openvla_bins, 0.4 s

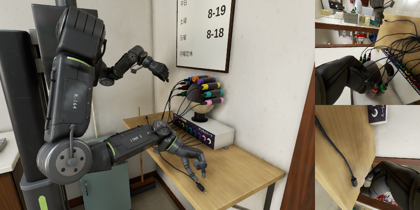R 140 237 583, 33 87 -37, 89 -15 43, 10, tips 13 24 104, 13 56 105, 5 37 62, -8 33 55, -18 33 50. L 40 -130 917, 58 57 58, -58 -22 79, 10, tips 12 -23 104, 12 -56 105, 6 -36 62, -8 -34 55, -18 -33 49. Base. Camera 444, -2 -96 -29

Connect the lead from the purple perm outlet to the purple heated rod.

129 128 128 128 128 128 32 128 128 128 128 128 128 128 128 128 128 128 128 128 128 128 88 153 186 127 80 112 30 128 128 128 128 128 128 128 128 128 128 128 128 128 128 128 128 128 128
